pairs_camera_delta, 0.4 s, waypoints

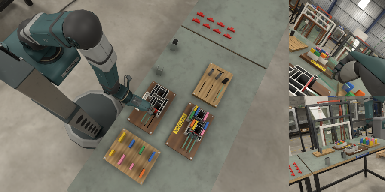R 20 69 962, 33 39 86, 78 40 -48, 0, tips 15 41 124, 20 55 126, 4 55 125. Base. Camera 1960, 2 -33 -94

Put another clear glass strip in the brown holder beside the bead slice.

position x=-2 y=+19 z=+58 rotation rx=-4.6 ry=+4.1 rz=-2.6 thumb thumb_x=+2 thumb_y=+13 thumb_z=-4 index index_x=+0 index_y=-10 index_z=-4 middle middle_x=+0 middle_y=-5 middle_z=-2 | base forward=+0 left=+0 turn_left=+0.0
